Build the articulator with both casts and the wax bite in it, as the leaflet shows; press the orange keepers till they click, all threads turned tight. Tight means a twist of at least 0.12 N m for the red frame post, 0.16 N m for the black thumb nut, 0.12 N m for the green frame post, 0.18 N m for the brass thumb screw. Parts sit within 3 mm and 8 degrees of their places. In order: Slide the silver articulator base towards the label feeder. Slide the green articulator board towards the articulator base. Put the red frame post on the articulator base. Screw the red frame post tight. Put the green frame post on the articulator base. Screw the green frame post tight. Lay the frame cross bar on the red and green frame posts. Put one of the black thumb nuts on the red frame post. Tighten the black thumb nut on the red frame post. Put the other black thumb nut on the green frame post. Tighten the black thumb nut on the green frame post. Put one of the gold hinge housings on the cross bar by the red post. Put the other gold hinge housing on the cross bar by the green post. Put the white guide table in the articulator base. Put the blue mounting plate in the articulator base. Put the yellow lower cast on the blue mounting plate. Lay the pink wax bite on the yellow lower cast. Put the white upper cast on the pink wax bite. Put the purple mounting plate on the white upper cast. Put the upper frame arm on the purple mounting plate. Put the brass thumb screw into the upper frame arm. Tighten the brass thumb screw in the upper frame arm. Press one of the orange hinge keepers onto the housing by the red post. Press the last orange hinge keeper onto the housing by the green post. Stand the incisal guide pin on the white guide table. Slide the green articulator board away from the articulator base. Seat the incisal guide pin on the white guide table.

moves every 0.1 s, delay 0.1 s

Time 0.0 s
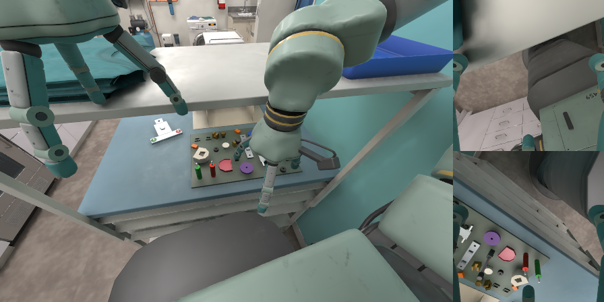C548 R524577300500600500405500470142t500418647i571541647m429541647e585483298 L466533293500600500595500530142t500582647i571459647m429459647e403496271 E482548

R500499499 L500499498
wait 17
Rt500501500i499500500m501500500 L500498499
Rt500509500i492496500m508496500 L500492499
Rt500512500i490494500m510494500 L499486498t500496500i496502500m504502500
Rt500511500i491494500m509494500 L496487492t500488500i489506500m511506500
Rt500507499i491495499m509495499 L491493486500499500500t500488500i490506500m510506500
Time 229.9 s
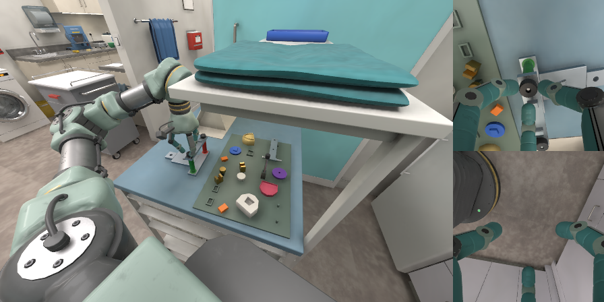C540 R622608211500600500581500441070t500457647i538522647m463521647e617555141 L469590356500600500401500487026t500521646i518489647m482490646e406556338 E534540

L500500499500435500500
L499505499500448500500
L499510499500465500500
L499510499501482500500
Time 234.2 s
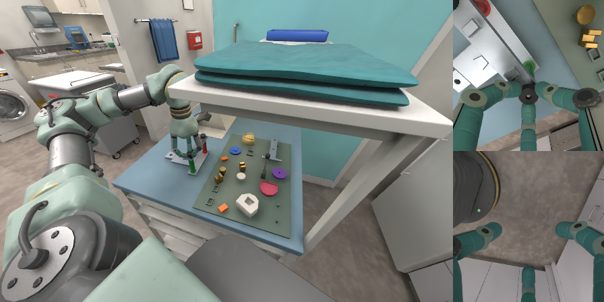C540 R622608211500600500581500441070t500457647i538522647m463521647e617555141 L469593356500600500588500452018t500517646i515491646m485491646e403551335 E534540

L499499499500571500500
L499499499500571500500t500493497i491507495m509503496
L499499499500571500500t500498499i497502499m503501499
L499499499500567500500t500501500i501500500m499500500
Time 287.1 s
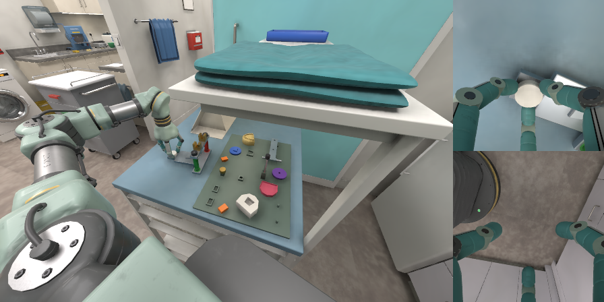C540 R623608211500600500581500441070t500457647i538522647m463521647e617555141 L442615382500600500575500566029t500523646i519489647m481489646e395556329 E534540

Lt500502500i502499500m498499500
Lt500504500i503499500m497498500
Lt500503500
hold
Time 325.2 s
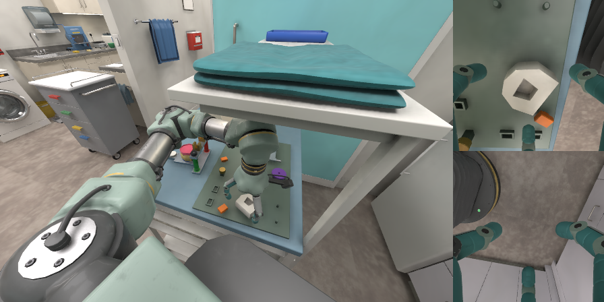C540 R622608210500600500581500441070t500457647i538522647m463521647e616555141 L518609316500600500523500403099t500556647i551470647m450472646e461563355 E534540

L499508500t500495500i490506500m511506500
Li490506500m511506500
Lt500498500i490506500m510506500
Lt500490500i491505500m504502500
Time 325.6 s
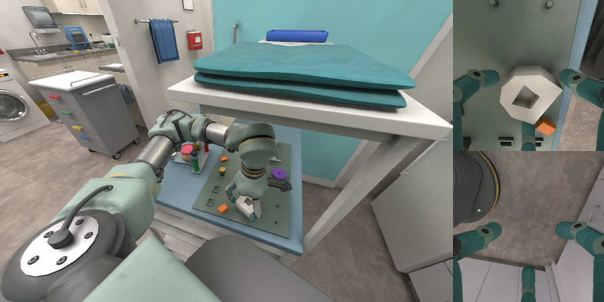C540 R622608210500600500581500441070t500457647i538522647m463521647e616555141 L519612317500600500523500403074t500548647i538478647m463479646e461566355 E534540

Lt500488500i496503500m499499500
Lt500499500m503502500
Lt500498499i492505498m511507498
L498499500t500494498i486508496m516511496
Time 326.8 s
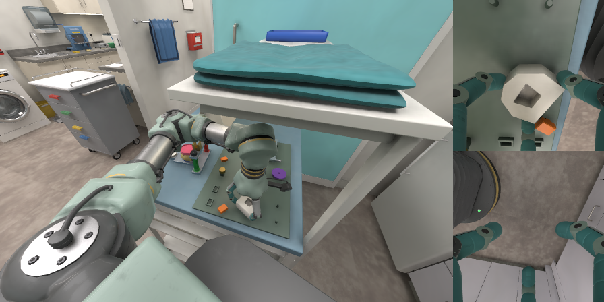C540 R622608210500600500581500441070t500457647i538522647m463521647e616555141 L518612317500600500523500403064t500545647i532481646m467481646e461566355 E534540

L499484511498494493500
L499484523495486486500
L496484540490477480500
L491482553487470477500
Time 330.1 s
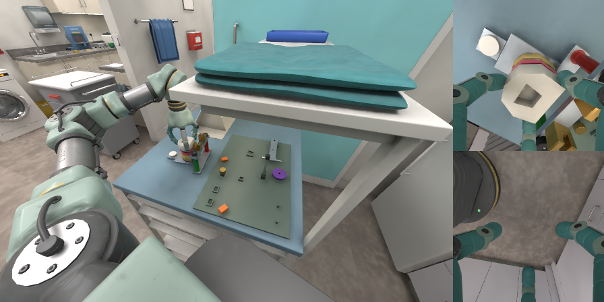C540 R622608210500600500581500441070t500457647i538522647m463521647e617555141 L460597376500600500566500575064t500545647i532481646m467482646e405555337 E534540

L500503499
L500503499
hold
hold
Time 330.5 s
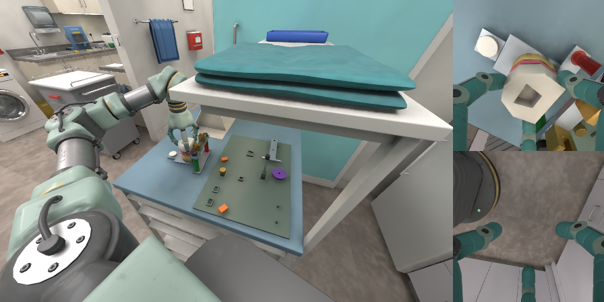C540 R622608211500600500581500441070t500457647i538522647m463521647e617555141 L460598376500600500566500575064t500545647i532482647m467482646e405556337 E534540

L499498499
hold
hold
hold
hold
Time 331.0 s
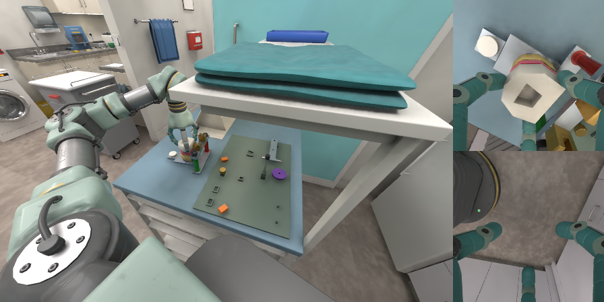C540 R622608211500600500581500441070t500457647i538522647m463521647e617555141 L460598376500600500566500575064t500545647i532482647m467482646e405556337 E534540

hold
L500499499t500494499i495503499m507505498
Lt500499500i499500500m501500500
Lt500501500i501499500m499499500
Lt500503500i502499500m498499500
Lt500504500i503498500m497499500
Li503498500m497499500
Lt500501500i505497500m495497500
Lt500498500i506497500
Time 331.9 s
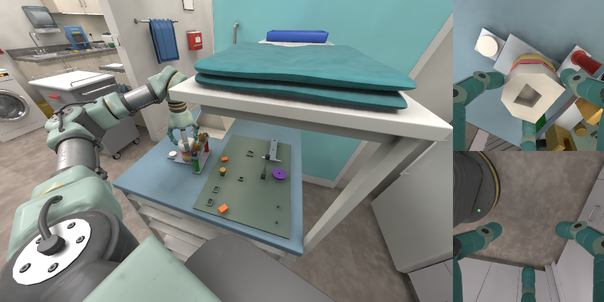C540 R622608211500600500581500441070t500457647i538522647m463521647e617555141 L461598376500600500566500575072t500550647i535480647m464480646e405556337 E534540

L499493499t500497500i504498500
L499481499
L505467501500501497500t500495500i496503500m504502500
L516454503500502491500t500495500i496502500
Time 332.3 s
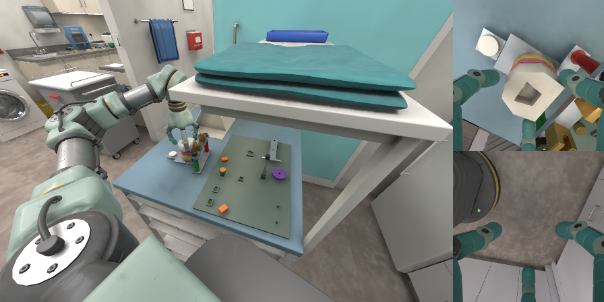C540 R622608210500600500581500441070t500457647i538522647m463521647e617555141 L460596376500600499566500575077t500548647i540477647m460477646e405555337 E534540

L534453506499504484500t500495500i496502500m504502500
L552459509499505477500i497501500m503501500
L567473510499505473500t500494499i492505498m508504499
L576486510500505470500t500498500i497502500m503501500
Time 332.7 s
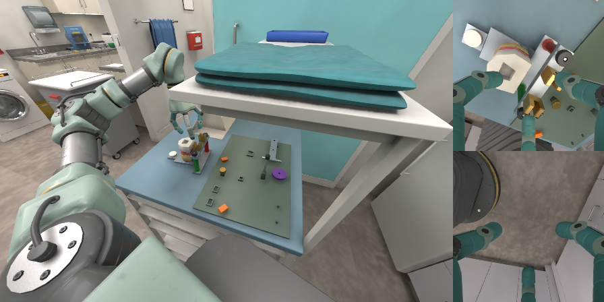C540 R623608211500600500581500441070t500457647i538522647m463521647e617555141 L470582378515599499568491573067t500542647i536479647m464479646e410552340 E534540

L579497508501504470500i501499500m499500500
L580505505502504470500
L580512500503504473500
L581517495503504476500
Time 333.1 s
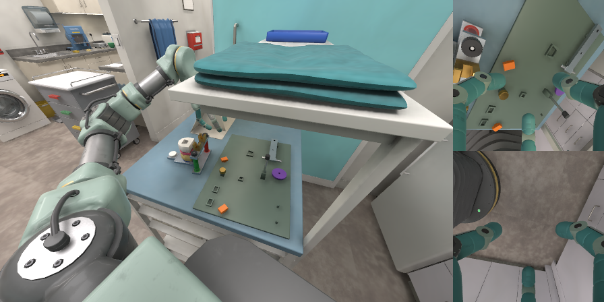C540 R622608210500600500581500441070t500457647i538522647m463521647e617555141 L497579381546589497565468569063t500540647i534480646m466481646e419558345 E534540

L580521489504504482500i501500500
L579524483504503489500
L576527475504504499500
L572529467504504509500
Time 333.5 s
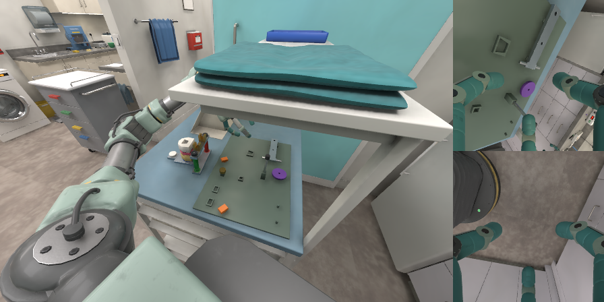C540 R622608210500600500581500441070t500457647i538522647m463521647e617555140 L524586379564576497560452564064t500540647i535480646m465480646e431570349 E534540

L566529458504504520500
L557529450504504530500
L544528448504504538500
L530528452503504543500
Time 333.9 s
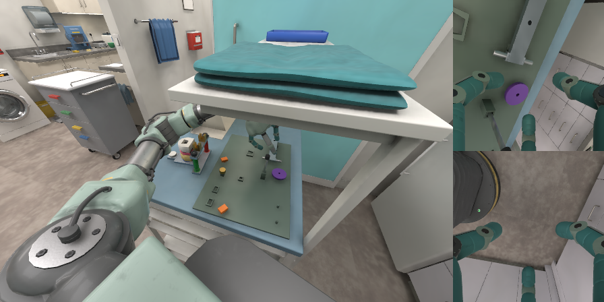C540 R622608210500600500581500441070t500457647i538522647m463521647e616555140 L547596366550587497571461559064t500540647i535480646m465480646e453570354 E534540

L517526463503503539500
L507525477502502529500
L501520489502501518500
hold
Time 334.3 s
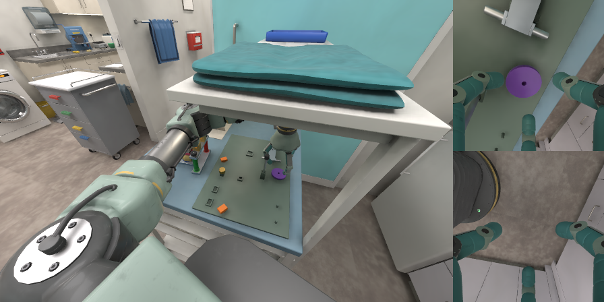C540 R622609210500600500581500441070t500457647i538522647m463521647e616555141 L554606353507600499583494556064t500540647i535480646m465480646e479558353 E534540

L498504499500500503500
hold
hold
hold
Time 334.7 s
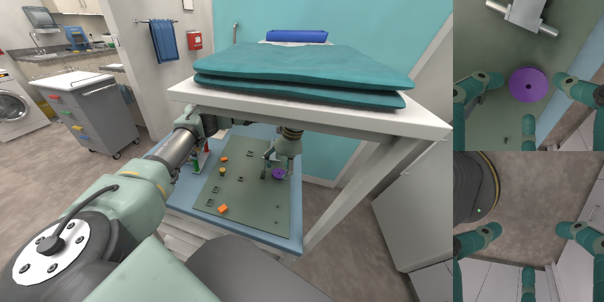C540 R622608210500600500581500441070t500457647i538522647m463521647e616555140 L554610352500600500583500555064t500540647i535480646m465480646e483557352 E534540

hold
hold
L499499499
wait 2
L499505499
L498511499
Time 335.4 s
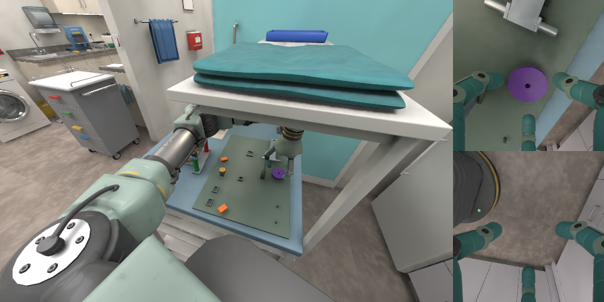C540 R622608210500600500581500441070t500457647i538522647m463521647e616555140 L554610352500600500583500555064t500540647i535480646m465480646e484557352 E534540

L498516499
L498515499
L498510500
hold
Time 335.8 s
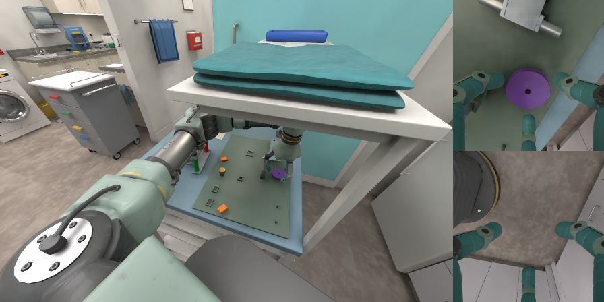C540 R622608210500600500581500441070t500457647i538522647m463521647e616555140 L554614351500600500583501555064t500540647i535480646m465480646e483560352 E534540

hold
Lt500496500i497502500m503501500
Lt500495500i491505500m509505500
Lt500495500
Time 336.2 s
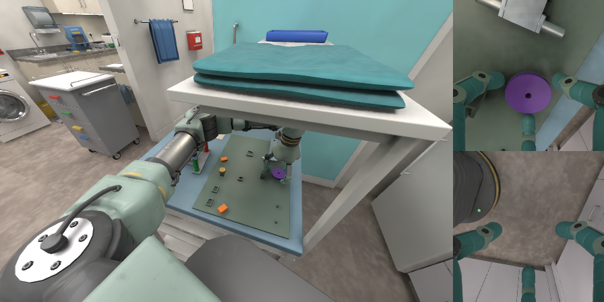C540 R622608210500600500581500441070t500457647i538522647m463521647e616555140 L554616351500600500583500555061t500538647i534481646m467481646e483561352 E534540

Lt500495500i496502500m504502500
Lt500499500m501500500
L499500500t500496498i494503498m505503498
Lt500492498i490506497m510506497e502506499
Lt500492498i489506497m511506497
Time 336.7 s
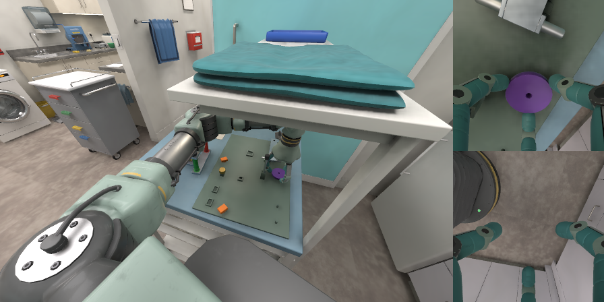C540 R622608210500600500581500441070t500457647i538522647m463521647e616555141 L554616352500600500583500555052t500535646i529483646m471483646e483561352 E534540

L499499499i490506497m510505497
hold
hold
L499492499
L500485498499500500500
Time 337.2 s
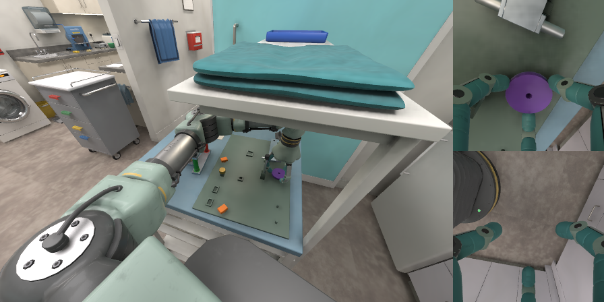C540 R622609210500600500581500441070t500457647i538522647m463521647e616555141 L554616351500600500583500555051t500534646i529483646m471484646e483563352 E534540

L505477489493500500500
L511475476486500501500
L514474458478500502500
L511475447472500502500
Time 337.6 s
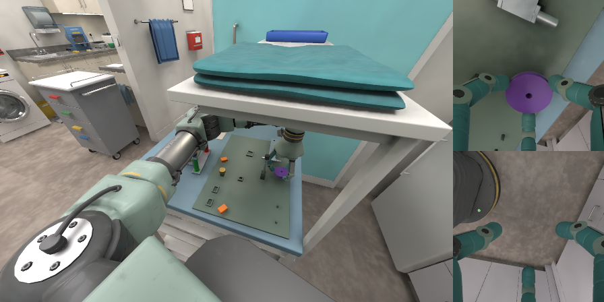C540 R622609210500600500581500441070t500457647i538522647m463521647e616555140 L555610348499600493583504555051t500534646i529483646m471484646e486560351 E534540

L493473446469500502500
L471472454468500503500
L450467469468500503500
L438464482467500503500
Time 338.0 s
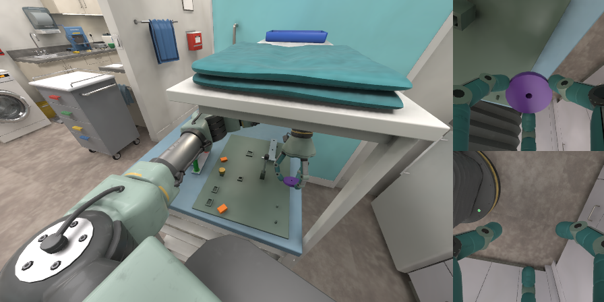C540 R622609210500600500580500441070t500457647i538522647m463521647e616555141 L555602331496592461583524550051t500534646i529483646m471484646e487561351 E534540

L434460492466500503500
L434457496465500503500e449511507
L437452497465500503500
L440449496466500503500
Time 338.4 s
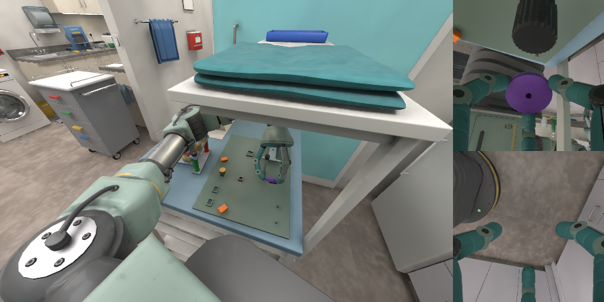C540 R622608210500600500581500441070t500457647i538522647m463521647e616555140 L535589325494571430582544537051t500534646i529483646m471484646e472564354 E534540

L445446494467500503500
L452446492469501503500
L463453492474501503500
L474463492480501502500
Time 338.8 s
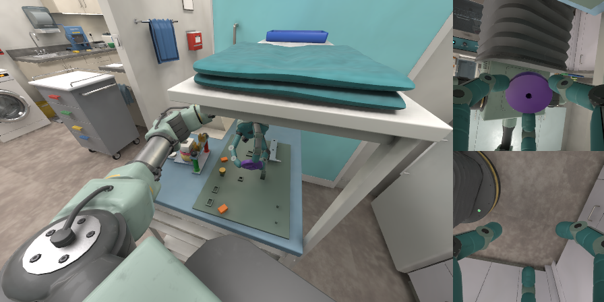C540 R622609210500600500581500441070t500457647i538522647m463521647e616555140 L517570323492540409580558518051t500534646i529483646m471484646e457567354 E534540

L485478494488500502500
L493489496494500501500
L497496498
hold
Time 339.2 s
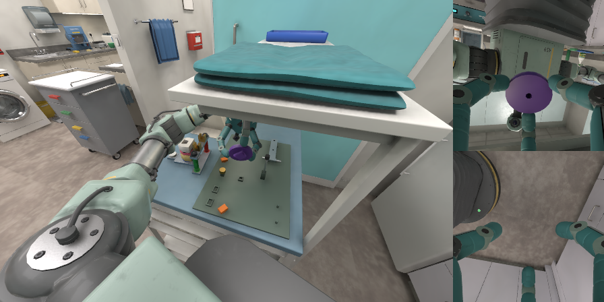C540 R622609210500600500581500441070t500457647i538522647m463521647e616555140 L510561321491523403579562507051t500534646i529483646m471484646e453570354 E534540

hold
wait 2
L495511504504499492500
L491525509510499484500
L483542519518499475500
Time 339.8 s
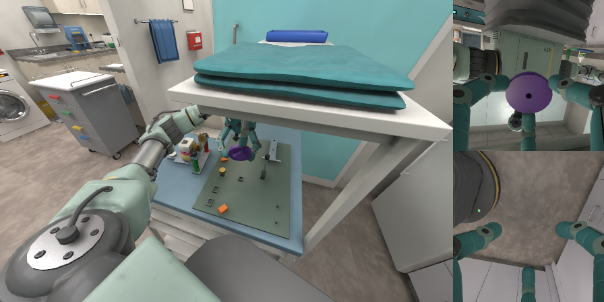C540 R622609210500600500581500441070t500457647i538522647m463521647e616555140 L510562321492524403581558508051t500534646i529483646m471484646e453570354 E534540

L475550527525501470500i489504497m510504497
L463545538530506469500
L454532546535510471500
L448513552537514476500
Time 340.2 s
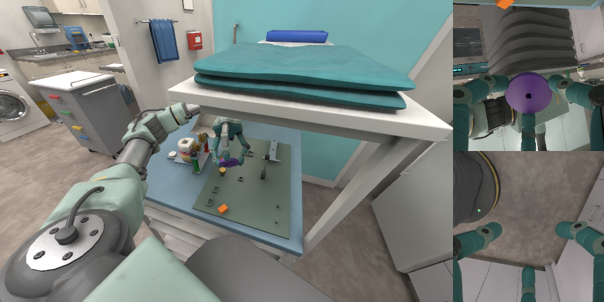C540 R622609210500600500581500441070t500457647i538522647m463521647e616555140 L502578331503551414595525518051t500534646i529483646m471483646e441568352 E534540

L446500554539517481500e457445486
L445494554539520486500e461446483
L445494554539522489500
L445499553539524492500
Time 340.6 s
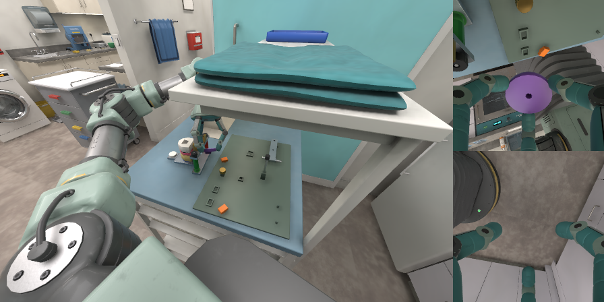C540 R622609210500600500581500441070t500457647i538522647m463521647e617555140 L484581350504582443600498504051t500534646i529483646m471483646e426551348 E534540

L446504553538525495500i490506497
L449511551536525497500
L455517546532523498500
L468521533524517498500
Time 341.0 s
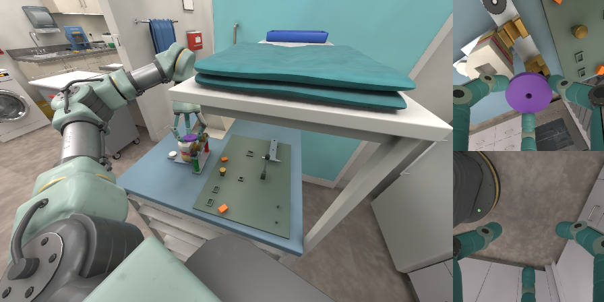C540 R622608210500600500581500441070t500457647i538522647m463521647e617555141 L467583370500598482596495474051t500534646i529483646m471483646e413544341 E534540

L481522519515511499500
L492516507
L497508502503502500500
hold
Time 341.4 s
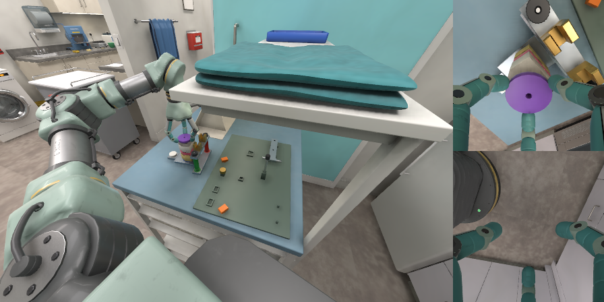C540 R623608211500600500581500441070t500457647i538522647m463521647e617555141 L460591377500600499592500461051t500534646i529483646m471483646e406548337 E534540

L500499499501500500500
hold
hold
hold
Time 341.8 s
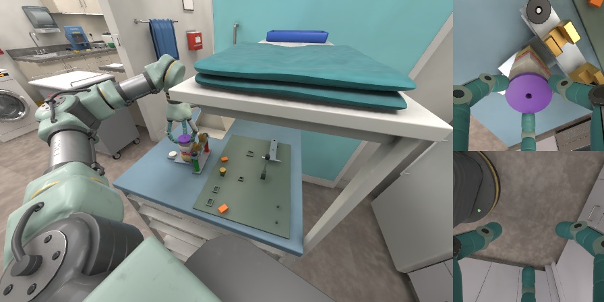C540 R622608211500600500581500441070t500457647i538522647m463521647e617555141 L460591377500600500592500461051t500534646i529483646m471483646e405548336 E534540

L499500499
L499502500
L499503500
L499504499
L499504499
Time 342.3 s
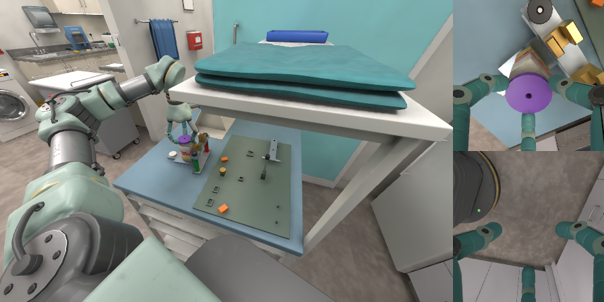C540 R622608211500600500581500441070t500457647i538522647m463521647e617555141 L460592377500600500592500461051t500534646i529483646m471483646e405549336 E534540

L499505499
L500505499
L500504499
hold
